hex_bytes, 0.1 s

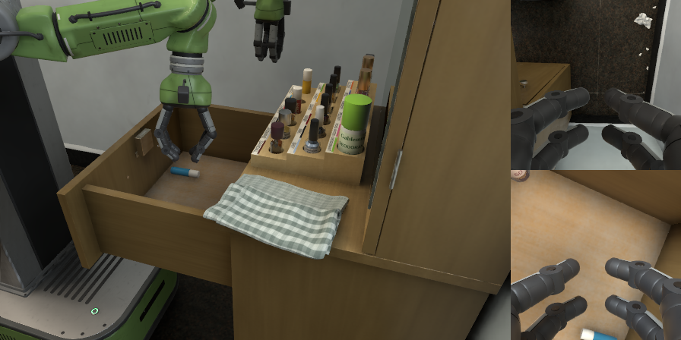R -132 415 648, -8 96 -27, -99 -11 -10, 21, tips 19 -21 146, 18 16 146, -18 16 145, -18 -16 145. L 39 353 1023, 0 100 0, 30 0 95, 12, tips 18 14 147, 18 -14 146, -18 -14 146, -18 14 147. Base. Camera 564, 1 57 82, 100 -1 0

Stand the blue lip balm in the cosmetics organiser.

7537D68198197E567ECB0800800800800800800800800800800800800800800800800800800E8F800800800800800800800800800800800800800800800
